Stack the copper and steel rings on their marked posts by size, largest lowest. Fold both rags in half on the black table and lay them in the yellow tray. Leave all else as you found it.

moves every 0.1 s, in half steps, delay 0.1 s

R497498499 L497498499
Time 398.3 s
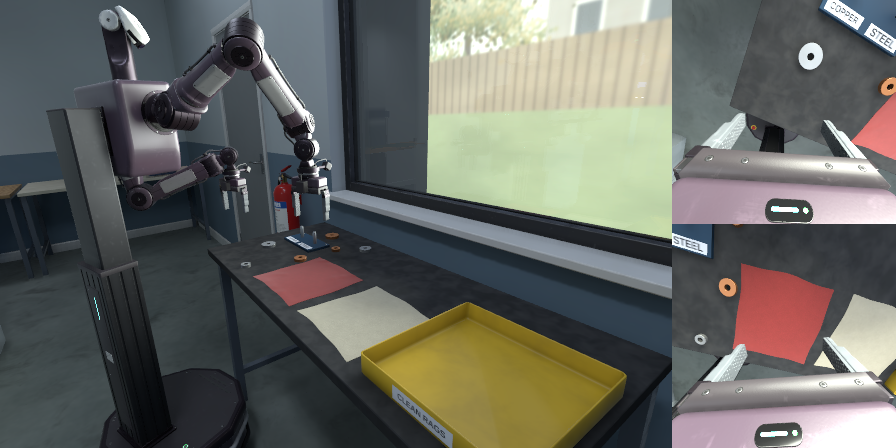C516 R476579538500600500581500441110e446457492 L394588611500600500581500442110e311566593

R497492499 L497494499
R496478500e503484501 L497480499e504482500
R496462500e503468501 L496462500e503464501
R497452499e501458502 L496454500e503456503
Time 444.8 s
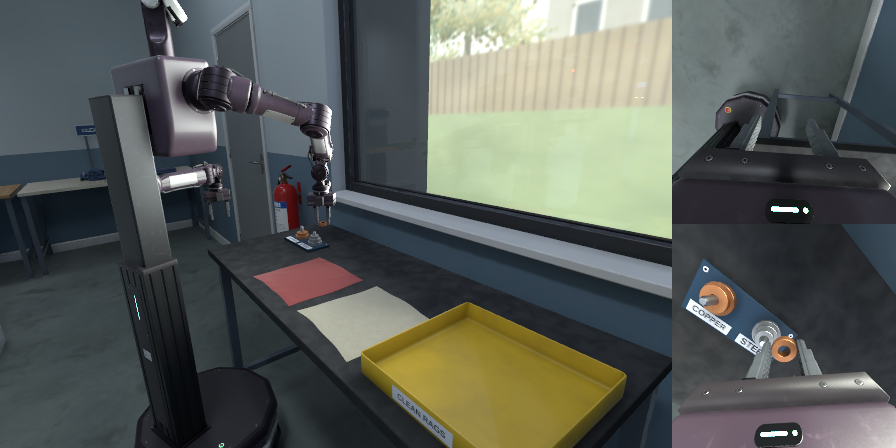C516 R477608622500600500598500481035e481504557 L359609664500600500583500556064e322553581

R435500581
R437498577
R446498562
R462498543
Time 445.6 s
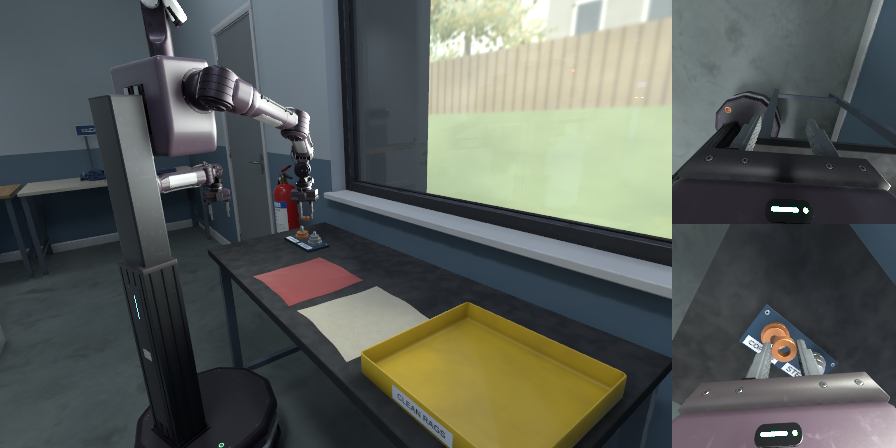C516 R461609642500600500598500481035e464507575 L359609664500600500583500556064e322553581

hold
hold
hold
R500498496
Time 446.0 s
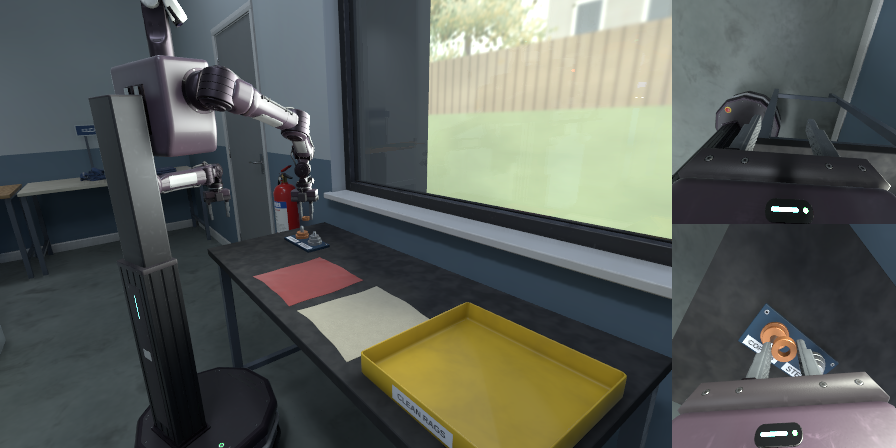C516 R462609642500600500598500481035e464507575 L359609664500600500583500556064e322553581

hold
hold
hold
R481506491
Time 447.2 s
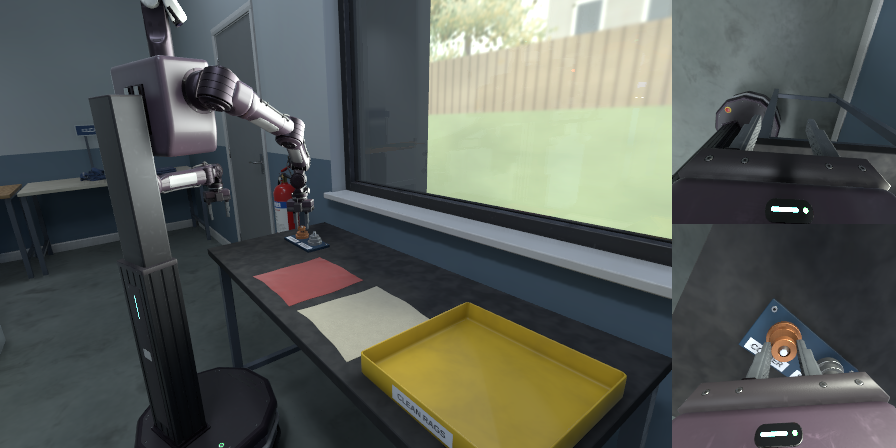C516 R456621641500600500598500481035e459512576 L359609664500600500583500556064e322553581

hold
hold
hold
hold
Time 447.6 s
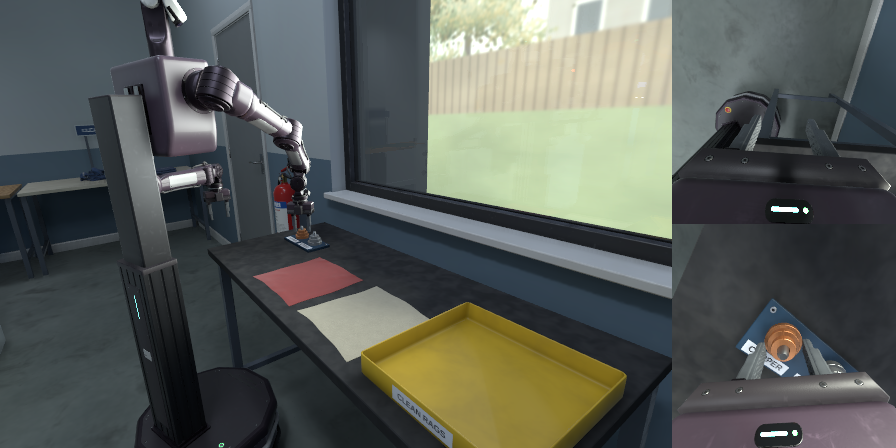C516 R456622640500600500598500481052e457514577 L359609664500600500583500556064e322553581

hold
R499470498 L516498478500496500497
R498444494500498500500e536468493 L537498456500490500500
R497436477500494500500 L555498435500486500500
R495444463500488500500 L568498421500484500492
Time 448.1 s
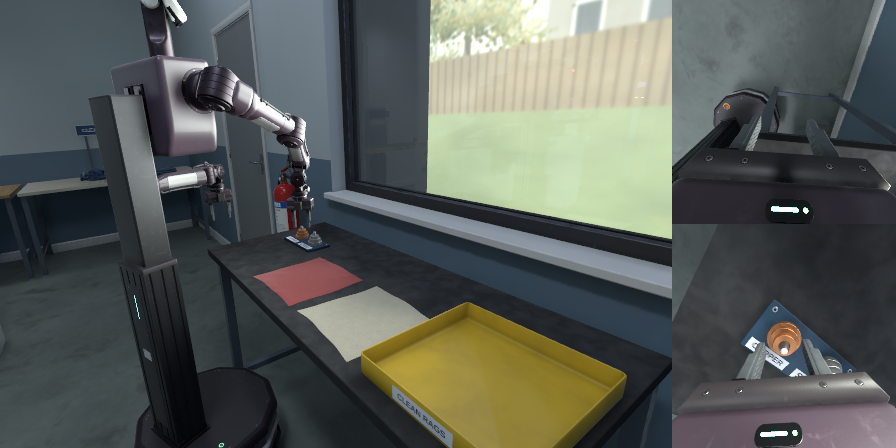C516 R456615640500600500598500482052e465508574 L364609658500600500580500560061e318553579

R492466456500476500500 L573498416500482500500
R490486452498466501500 L573500416500482500500
R487498445498464501500 L572500419500482500500
R487498440500464500500 L572498419499482498500
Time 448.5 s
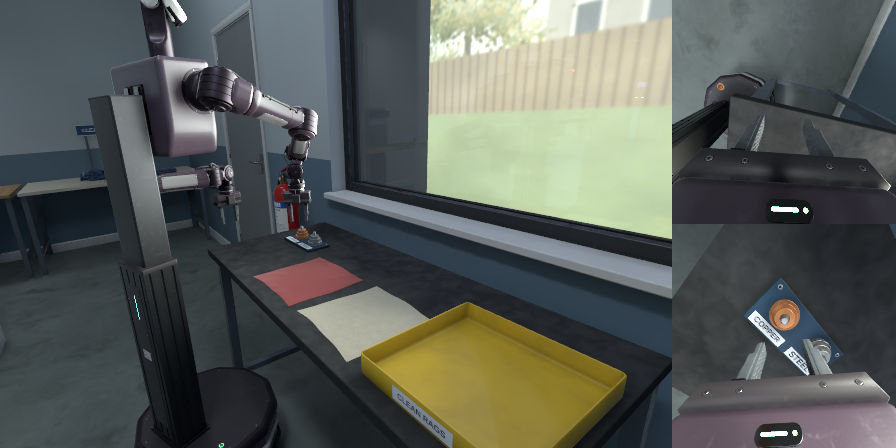C516 R454608631500600500600500498052e472506568 L378609641499600500572500569056e313552581

R487500436500462500500 L572498419499482498500
R487500434500462500500 L568498421499482498500
R485500435500462500500e525486467 L555498435500486500500
R486498436500462500503e522484471 L538498453500490500500
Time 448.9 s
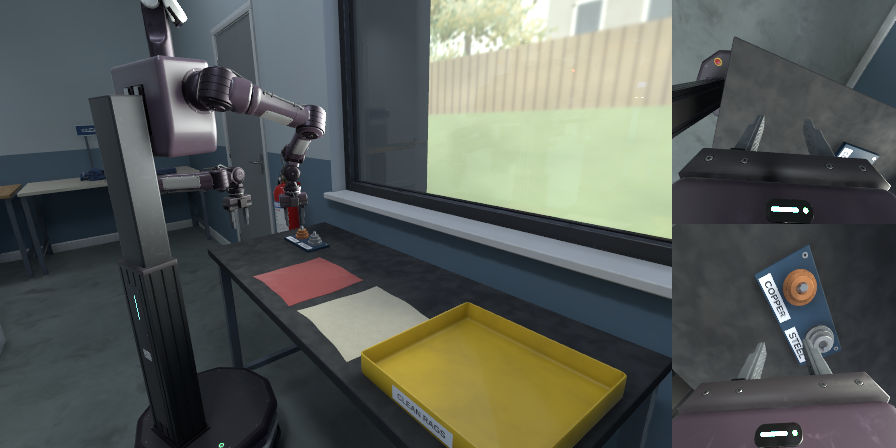C516 R452608618500600500596500527052e479504558 L394609624500600500562500579056e314553588

R486498436498464501500e521486469 L520498476
R484500437498464501500
R484500437500462500500 L499498498
R484500437500462500500
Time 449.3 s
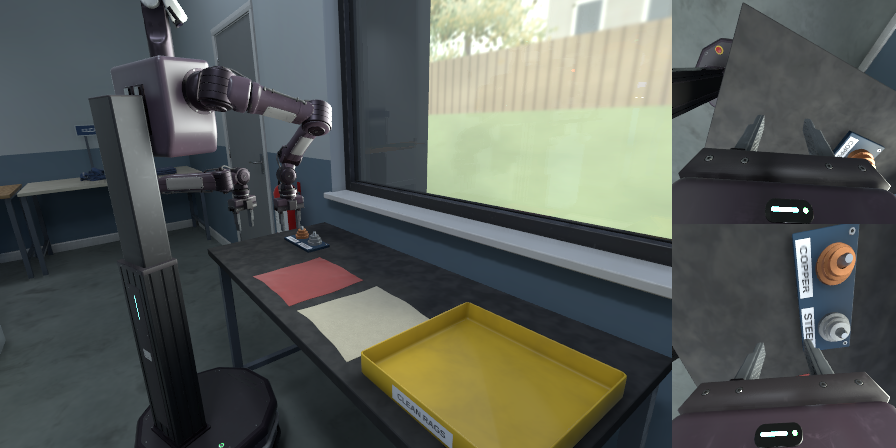C516 R449609604500600500584500554055e484501551 L400609617499600501558500581056e317553591

R486500436500464500500
R487500440500466500500
R488500451500470500500
R490500463500478500500
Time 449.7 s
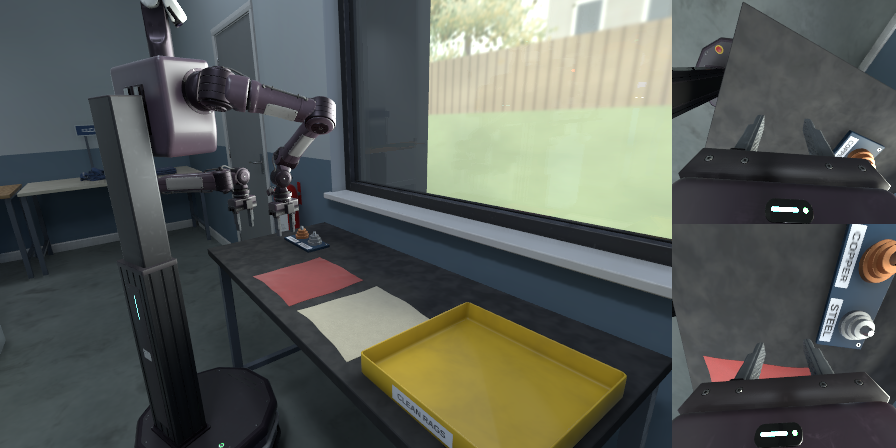C516 R445609589500600500564500577055e488499542 L400609617500600500558500581056e317553591

R494498481500490500500
hold
hold
hold
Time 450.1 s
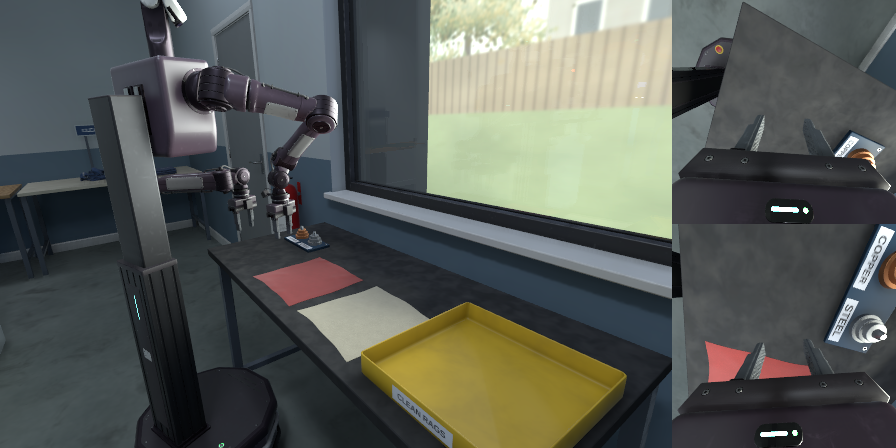C516 R444609585500600500558500581055e489499540 L400609617500600500558500581056e317553591

hold
hold
R496500500
hold
hold
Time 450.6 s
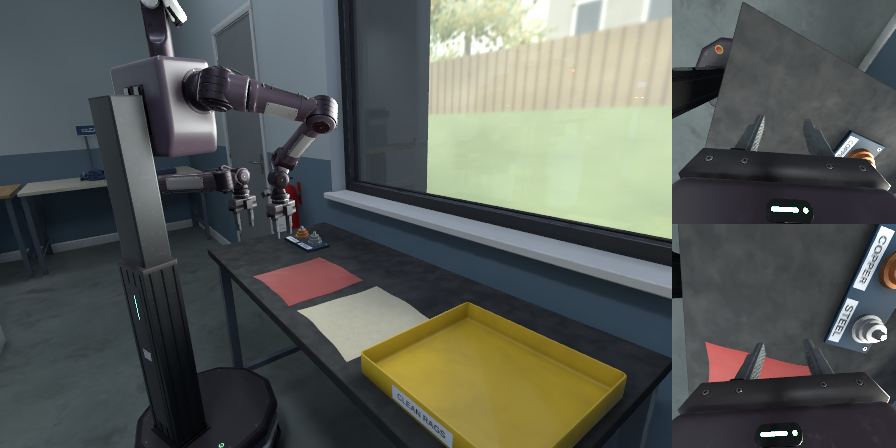C516 R444609585500600500558500581055e488499540 L400609617500600500558500581056e317553591

hold
B500497497
B499489489
B497478478
B495467467
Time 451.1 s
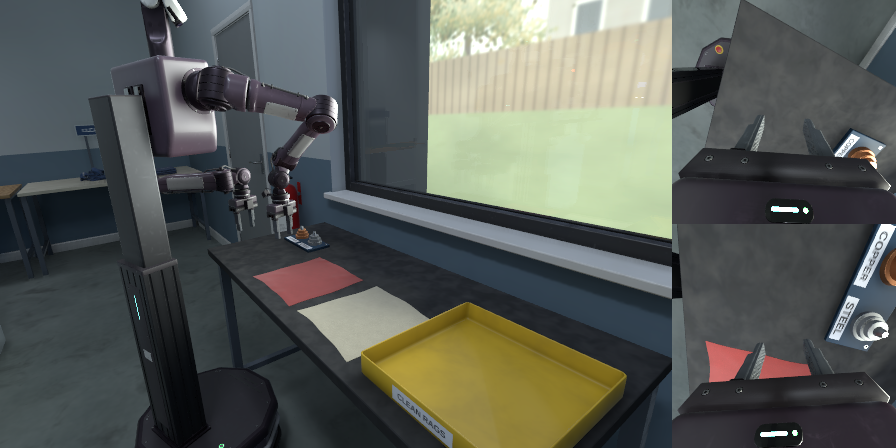C516 R446609584500600500559500580055e490499537 L402609616500600500560500580056e319553590

R507500491 B493457458
B492451452
B491448448
B491447447
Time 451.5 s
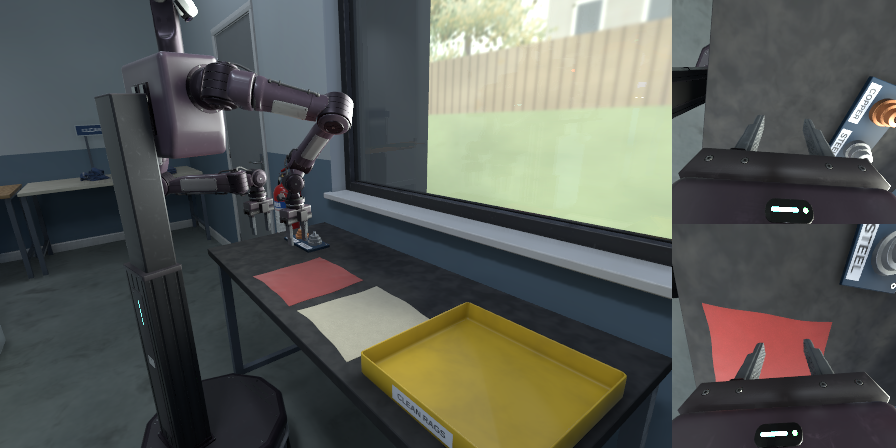C516 R463609559500600500569500573055e501499508 L423609597500600500569500572056e338553583

B492449449
B493455454
B493462461
B495471470
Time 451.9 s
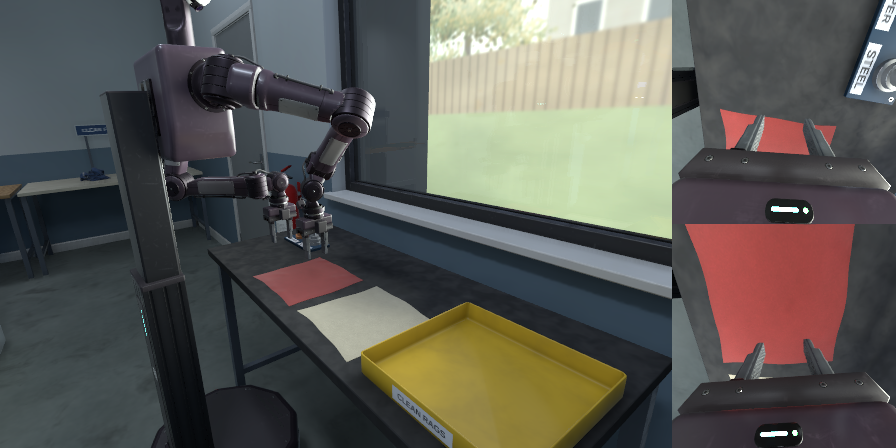C516 R480609526500600501579500561055e509499471 L447609569500600501579500561056e360553569

B497481481
hold
hold
hold
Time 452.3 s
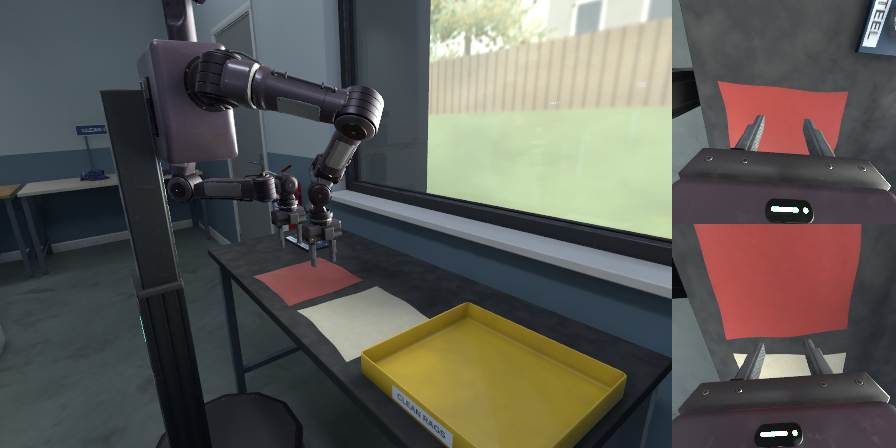C516 R485609512500600501583500556055e511499456 L455609557500600501583500556056e367553562

hold
hold
hold
hold
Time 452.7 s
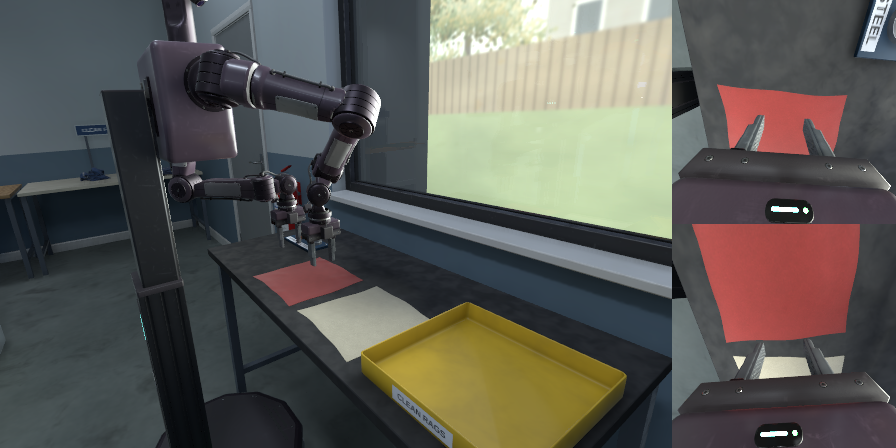C516 R485609514500600500583500556055e511499456 L454609559500600500583500556056e367553563

hold
hold
R498522501 L497522503
R499546498 L498546501
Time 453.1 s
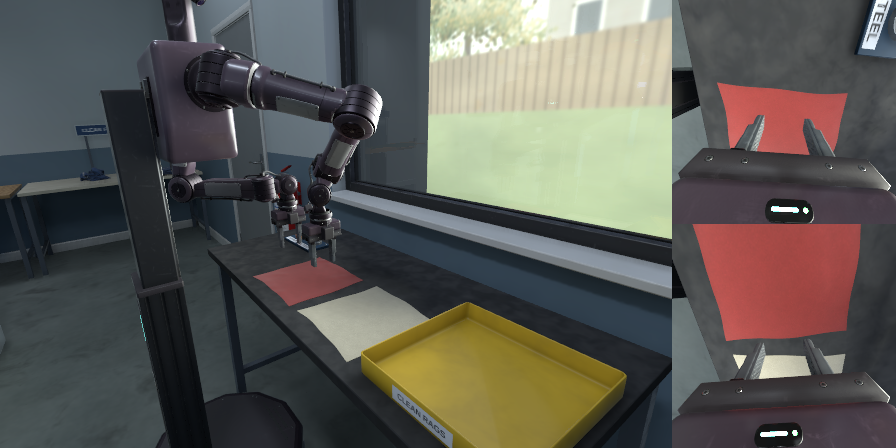C516 R485609513500600500583500556055e511499455 L454609558500600500583500556056e368553563

R499560498 L497560499
R499564498 L498566501499498498500
R499564498 L496564502
R500556500 L494556502
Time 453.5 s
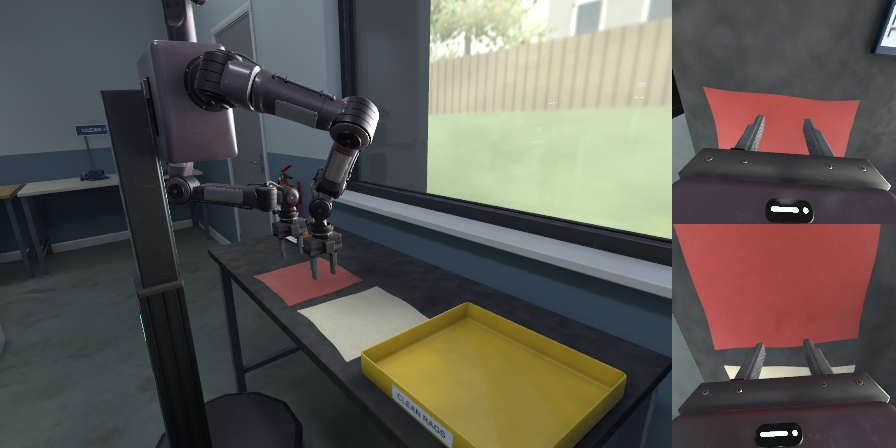C516 R485621513500600500583500556055e509506458 L454621559500600500583500556056e368553553

R498542501e493518520 L497542503
R498526501500500500490e496510517 L498528501500500500489
R497510499 L497514499
R496504500500500500490 L496504500500500500490
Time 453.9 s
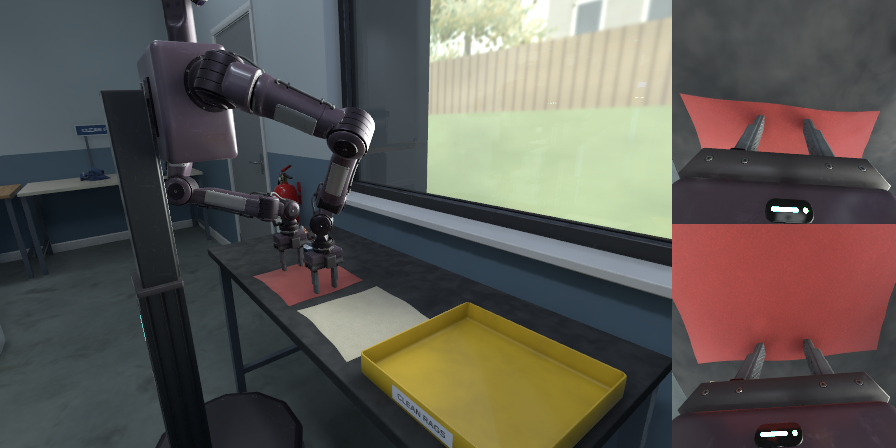C516 R486631513500600500583500556055e507510462 L454631559500600500583500556055e370553547

R495504498 L495504498
R495504498500500500490
R495504498500500500490 L493504499500500500490
R494504496500500500490 L492504497500500500490
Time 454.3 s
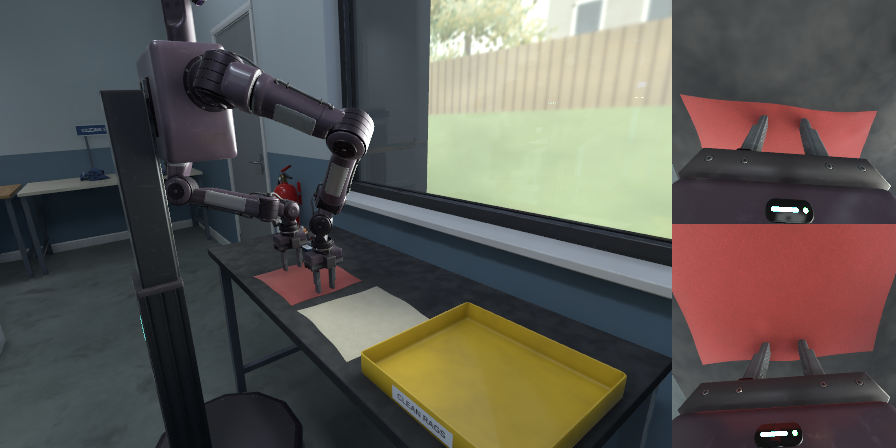C516 R485631513500600500583500556039e507511462 L454631559500600500583500556046e370553547

R494504496500500500490 L492504497500500500490
R496504495500500500490 L492504497
R497504497500500500490 L490504498
R497504497500500500490 L493504499500500500490
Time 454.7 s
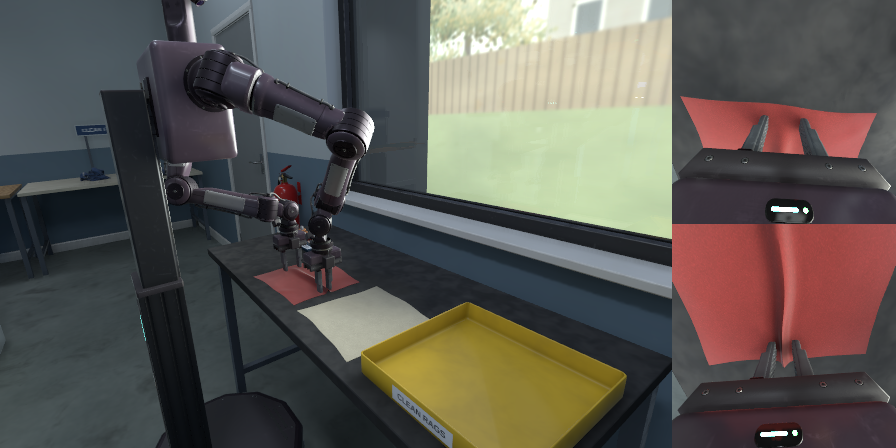C516 R485631512500600500583500556019e507511461 L453631558500600500583500556036e369553547

R497504497500500500491 L493504499498500501490
R497504497500500500494 L496504500500500500490
R496504495500500500495 L496504500500500500490
L493504499500500500490
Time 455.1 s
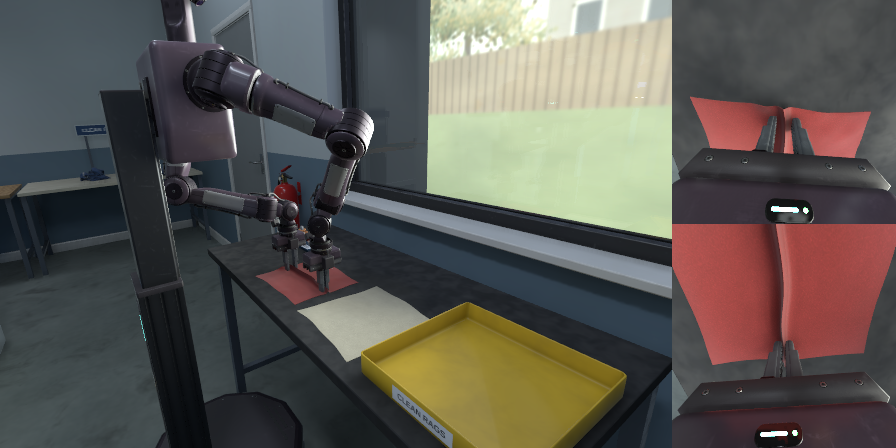C516 R484631512500600500583500556003e507511461 L453631558500600500583500556021e369553546

R494504496 L493504499500500500491
L493504499500500500494
R493504494498500501500
hold
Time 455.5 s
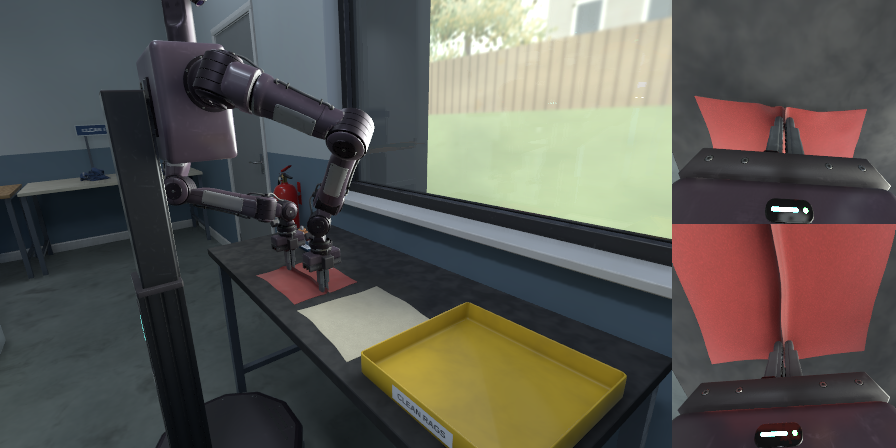C516 R484631512501600501583499556003e507511461 L453631558501600500583499556003e368553546

hold
R491478493 L490478498
R487450490 L487452495
R488428492 L486428493
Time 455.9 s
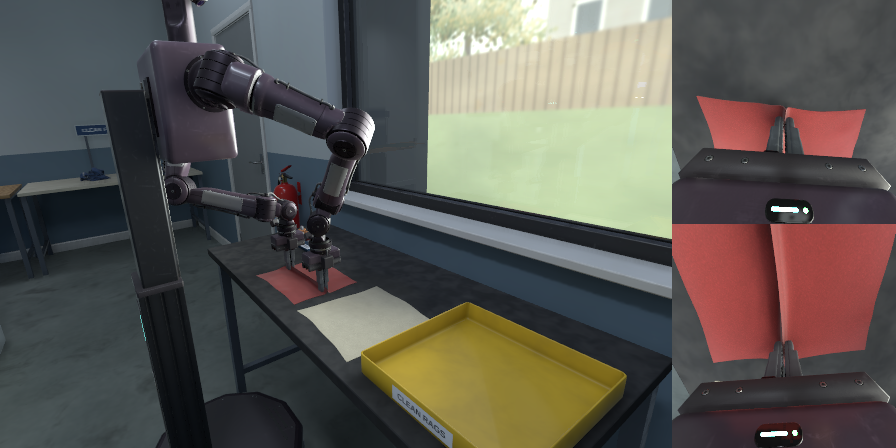C516 R483630511500600500583500556003e507510460 L452630558500600500583500556003e367553547

R484418489 L483416492
R483414492e513456479 L485414491
R489416494e512456486 L489418494502500499500
R501432502 L500432504504500494500
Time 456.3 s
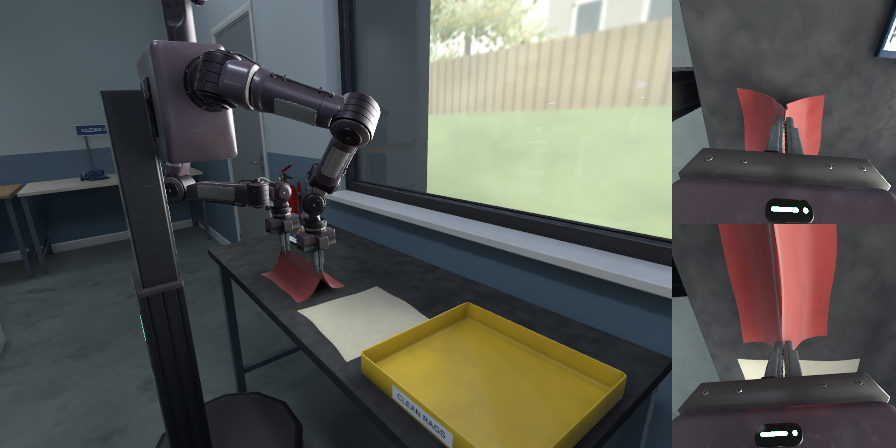C516 R480610509500600500583500556003e510499453 L449610555501600500583499556003e363552565

R516456511 L515456515504500494500
R531494521 L532492523500500500500
R542528527 L543526529496500506500
R547542532 L547542532496500506500
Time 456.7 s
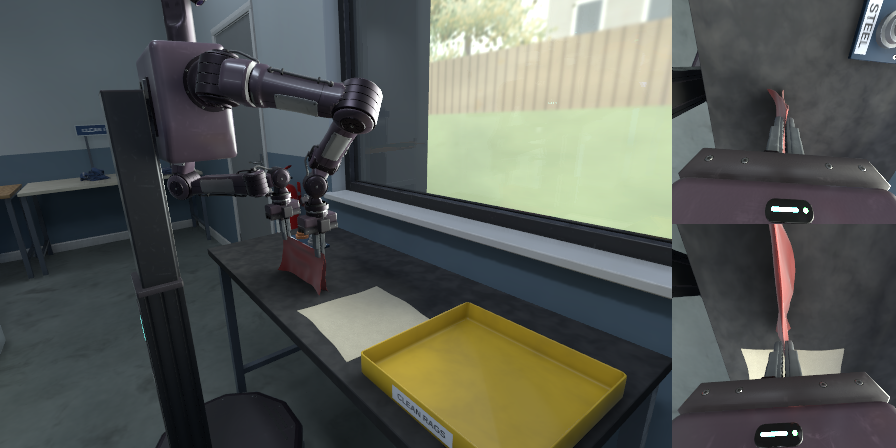C516 R484603512500600500583500556003e511497453 L453603558504600502583496556003e366552568

R547542532 L544544531497500503500
R544542531 L541542530
R539540529 L539540529
R536540528 L537540530
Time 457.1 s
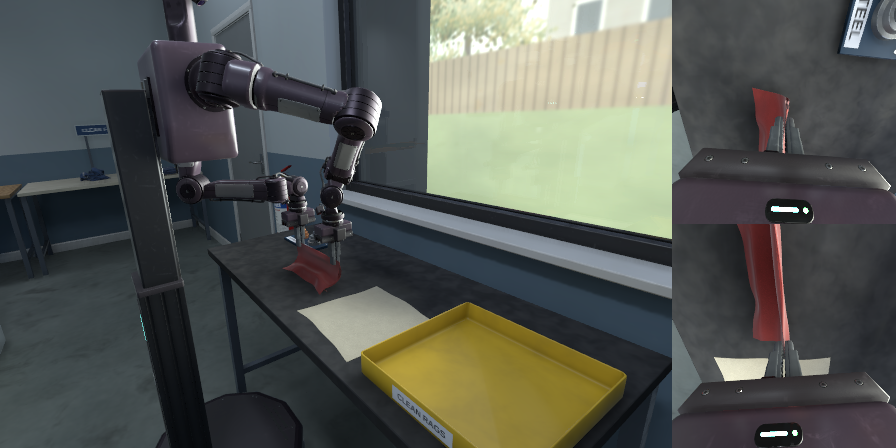C516 R496614520500600499583501556003e510502462 L465614566500600499583500556003e379554556

R538540527e493516540 L537540530502500499500
R541540528e492516543 L539540529
R538536527e489520540 L536538528
R520522515e492514523 L521522517e528496503
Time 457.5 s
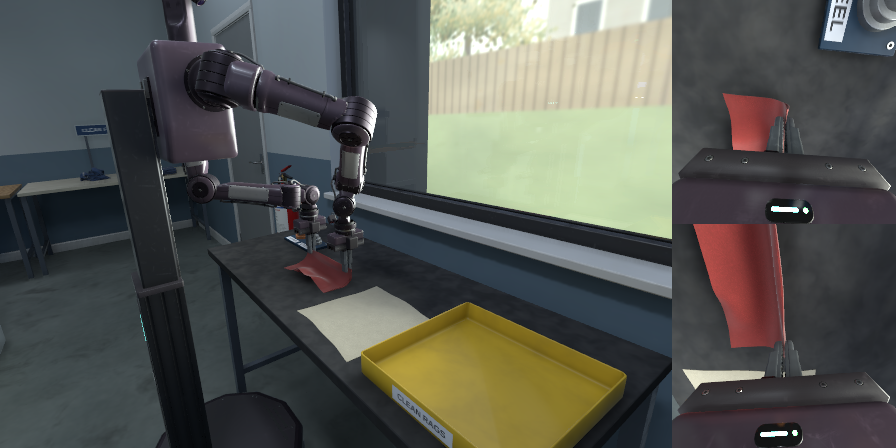C516 R504622525500600500583500556003e509505468 L472623571500600500583500556003e388553553

L504504505e502500510
R497500499501500497525 L496500502500500500525e498502510
R509510507 L508510508
R522522515500500500500 L521522517
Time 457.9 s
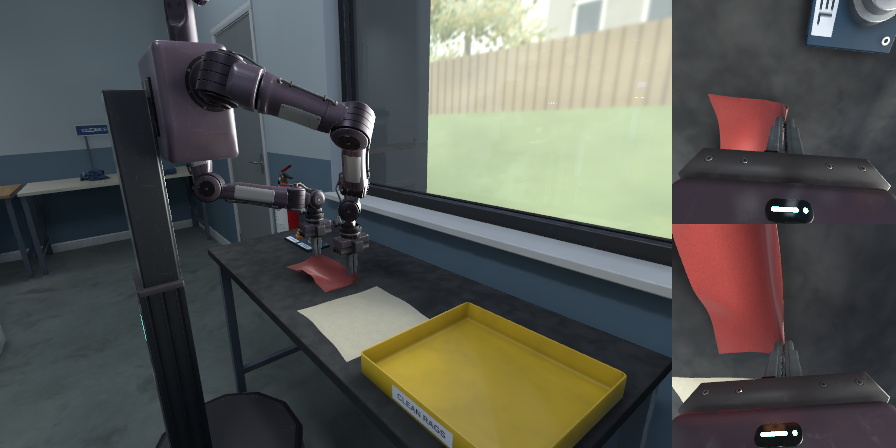C516 R507626527500600500583500556003e508507472 L476626574499600500583501556003e392553554

R519518514 L520518515
R506506508
R499496503 L498496501501500497500
L496494500
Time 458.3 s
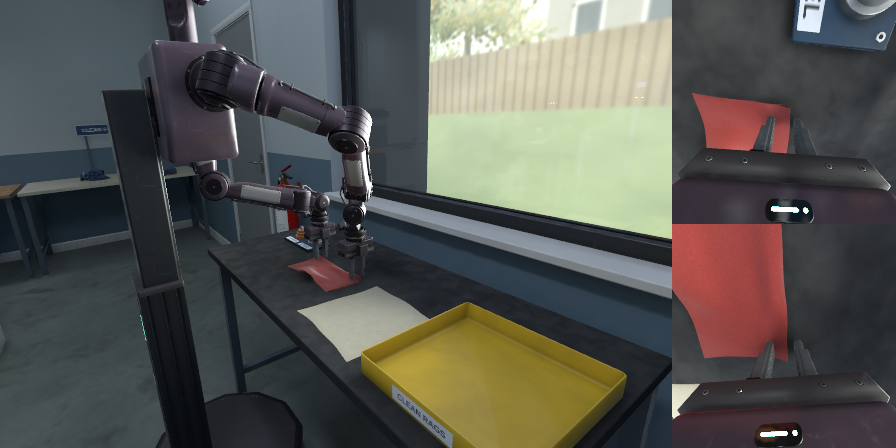C516 R511629530500600500583500556028e507509475 L480629576499600499583501556028e395552554

R497490499 L498490501
R500484500 L501486502
R501474502 L501474502
R498466501 L498464501
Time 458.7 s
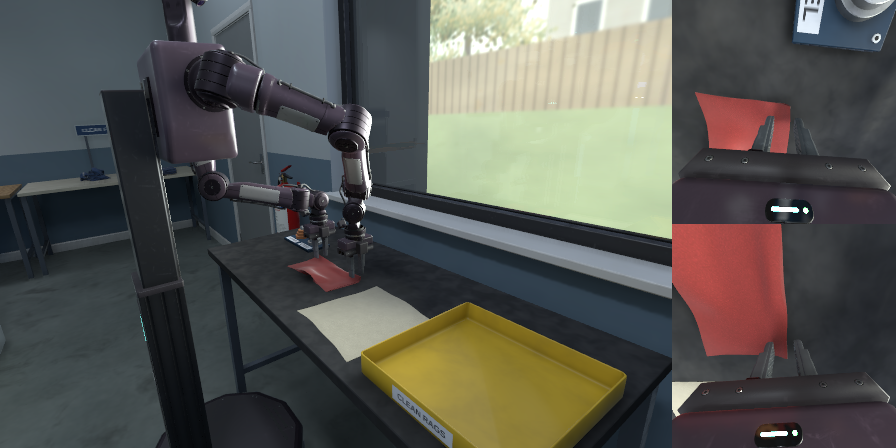C516 R511627530500600500583500556028e508507473 L479627576500600500583500556028e394552555

R498464501 L496466500
R498470501 L496472500
R497484499 L497484499
hold
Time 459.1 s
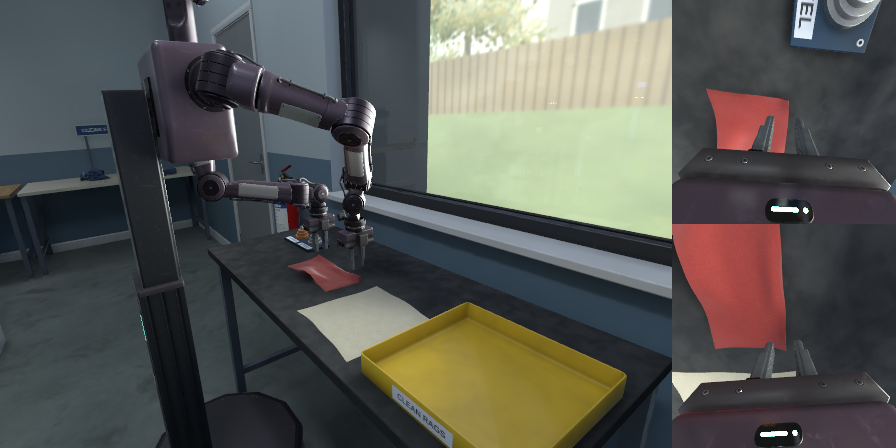C516 R511620530500600500583500556028e509504471 L479620576500600500583500556028e393552556

hold
L498498501
L498500501
R491512504500502500500 L498514501
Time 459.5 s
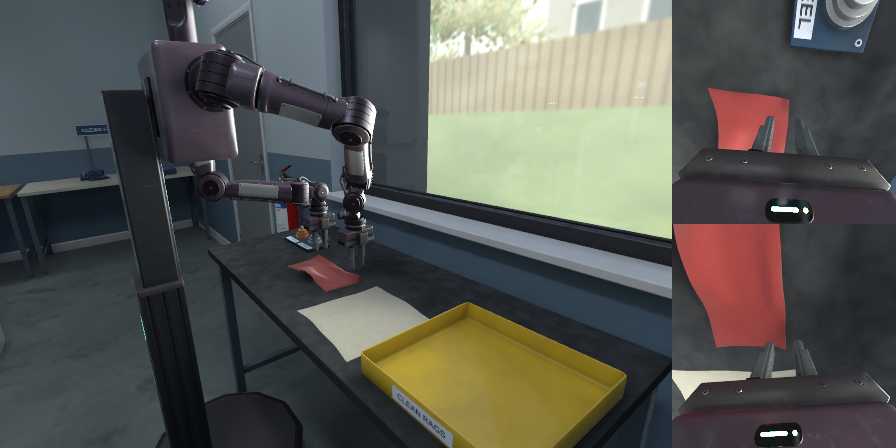C516 R511620530500600500583500556028e509504471 L480620576500600500583500556028e393552556

R487528510 L500530500500502500500
R487540510500502500500 L502540499
R490542507500502500500 L504542498500502500500
R494534502e486518523 L501532497e512496503
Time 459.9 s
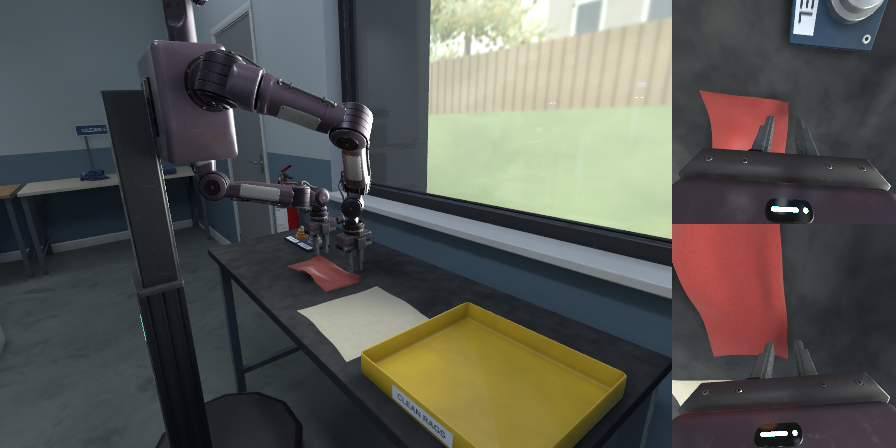C516 R509627532500600500584500555028e506510476 L480627576500600500583500555028e396552555

R496522500499502498491 L497522499500502500491e503498507
R496510502 L496510500
R495502498500500500482 L496502500499500498482
L495502498
